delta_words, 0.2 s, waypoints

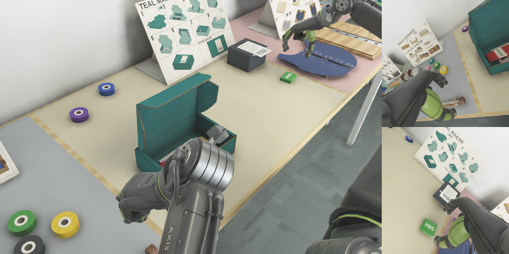R 389 547 1076, -2 100 1, -80 -2 59, 65, tips 15 7 124, 24 87 125, 7 87 125, -10 40 66, -21 39 60. L -64 521 358, 1 100 -1, 90 -1 -44, 62, tips 15 -8 125, 24 -86 126, 7 -85 126, -10 -40 66, -21 -39 59. Base. Camera 669, 1 65 76, 100 -2 0

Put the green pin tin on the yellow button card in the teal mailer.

R left 1 down 15 tipaway 0t500500499i500500500m500500500r500500500l500500500 L right 0 close 1t500501500m500500500r500500499l500499499 B500500500
